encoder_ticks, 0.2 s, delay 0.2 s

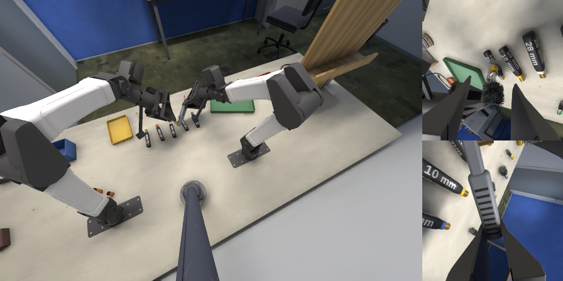R joints 14 -15 146 -6 68 60, 368 -119 101, 64 55 -53, 21 54 82, 21. L joints 40 14 95 44 58 4, 305 -24 124, -4 -65 -76, 68 54 -50, 59. Camera -102 -28 626, 42 -20 -88, -43 -90 0
2211,1883,3706,1976,2821,2729,21,2501,2211,3126,2548,2710,2092,59

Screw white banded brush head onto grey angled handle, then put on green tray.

2211,1883,3706,1976,2821,2729,16,2496,2219,3116,2591,2791,2564,59
